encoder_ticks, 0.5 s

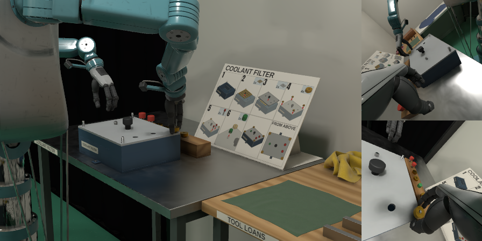R joints 87 35 -119 96 49 -27 48, 492 -118 106, -1 0 -100, 76 65 -1, 44, tips 15 17 124, 24 76 125, 6 76 125. L joints 42 50 -50 92 90 -65 -57, 439 228 123, 0 0 -100, -16 99 0, 50, tips 15 -14 124, 22 -79 125, 4 -79 125. Torso joints 417. Base. Camera -445 -1349 511, 60 76 -24, 79 -62 0
3035,2451,690,3136,2602,1739,2596,44,15,17,124,24,76,125,6,76,125,2527,2616,1475,3092,3073,1311,1402,50,15,-14,124,22,-79,125,4,-79,125,417,0,0,2048

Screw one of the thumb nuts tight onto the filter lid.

3103,2408,584,3051,3152,1885,1957,43,15,18,124,24,77,125,6,76,125,2527,2615,1475,3092,3073,1311,1402,50,15,-15,124,22,-79,125,4,-79,126,417,0,0,2048
